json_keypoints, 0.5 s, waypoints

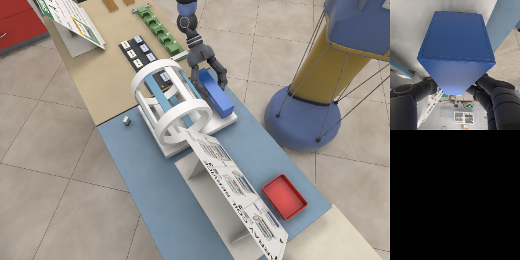R 588 -599 92, 48 57 -67, -77 64 0, 44, tips 0 -36 176, 15 30 178, -15 30 178. Base. Camera 1131 -470 844, -41 -16 -90, -34 94 -1
{"arm": {"points": [530.4, -667.3, 171.9, 612.0, -619.3, 91.6, 563.2, -578.5, 91.5], "thumb": [0.0, -35.9, 176.1], "index": [15.2, 30.1, 178.0], "middle": [-15.2, 30.1, 178.0]}, "base": [0.0, 0.0, 0.000]}

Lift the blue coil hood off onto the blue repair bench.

{"arm": {"points": [529.7, -667.1, 228.7, 605.9, -614.5, 148.6, 568.5, -583.1, 148.4], "thumb": [0.0, -5.9, 165.5], "index": [15.2, 6.8, 170.2], "middle": [-15.2, 6.8, 170.2]}, "base": [-0.3, 0.7, 0.001]}
